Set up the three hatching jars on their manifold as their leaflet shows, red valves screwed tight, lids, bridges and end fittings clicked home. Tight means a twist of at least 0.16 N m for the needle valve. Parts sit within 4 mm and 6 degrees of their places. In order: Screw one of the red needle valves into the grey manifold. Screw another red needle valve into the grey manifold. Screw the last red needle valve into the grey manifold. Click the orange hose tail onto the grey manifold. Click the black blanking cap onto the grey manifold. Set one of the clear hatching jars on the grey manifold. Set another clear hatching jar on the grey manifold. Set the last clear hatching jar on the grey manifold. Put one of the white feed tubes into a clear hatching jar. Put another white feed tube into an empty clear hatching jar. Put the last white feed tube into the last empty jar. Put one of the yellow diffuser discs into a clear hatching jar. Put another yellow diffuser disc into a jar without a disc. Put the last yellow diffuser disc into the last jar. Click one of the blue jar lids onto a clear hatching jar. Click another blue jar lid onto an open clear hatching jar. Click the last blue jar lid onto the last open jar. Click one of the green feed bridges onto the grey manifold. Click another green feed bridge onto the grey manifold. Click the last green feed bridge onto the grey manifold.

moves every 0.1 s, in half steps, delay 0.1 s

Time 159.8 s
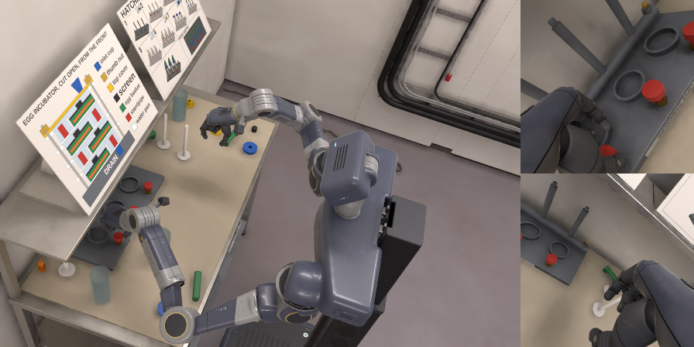C548 R516806548495600501406495534025t515519625i515575625m506543574r490540566l479539559e591802580 L451854486495600504575506434021t516479625i515430625m506457574r490460566l478461559e506823398

L482498468e500494481
L467498461t495495499
L462498457t491494499
L492502457t489488498
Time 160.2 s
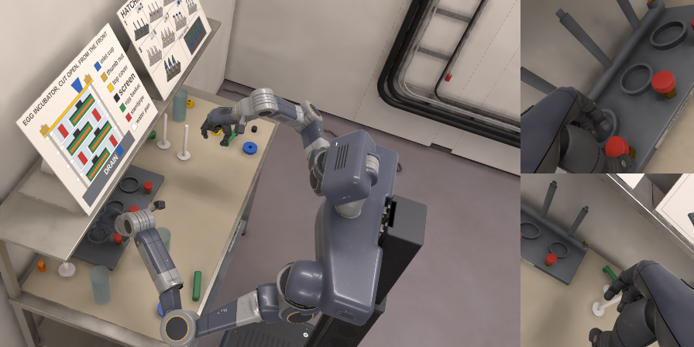C548 R516806548495600501406495534025t515519625i515575625m506543574r490540566l479539559e591802580 L448854481495600503575506434026t521485625i515430625m506457574r490460566l478461559e506822395

L535504468t494489498
L548502496t501500500
L539498520t503503501
L539498535t503504501
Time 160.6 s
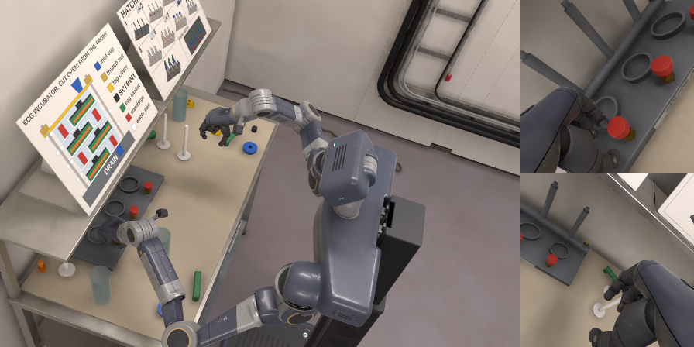C548 R515806547495600501406495534025t515519625i515575625m506543574r490540566l479539559e591802580 L452855476494600504575507435017t513473623i514427625m506457574r490460566l478461559e509826389

L540500538e493496519
L507498534i502510499
L466494524
L460496499i500501500
